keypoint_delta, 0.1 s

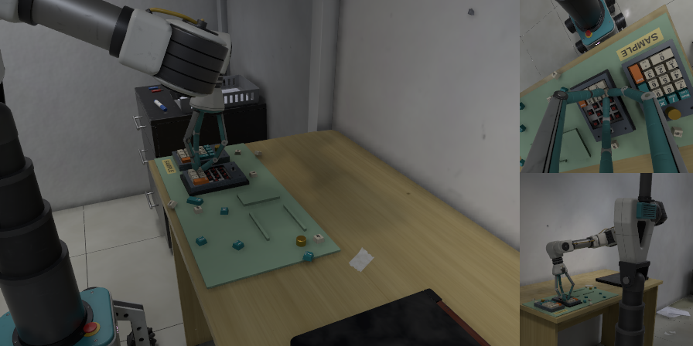R -163 487 965, -18 97 -18, 56 25 79, 8, tips 0 -11 199, 8 5 198, -10 5 199. Base. Camera 528, -1 47 88, 100 2 0

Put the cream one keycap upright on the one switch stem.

R499501500498499497503501504t500499500i501500500m499500500 B500500500
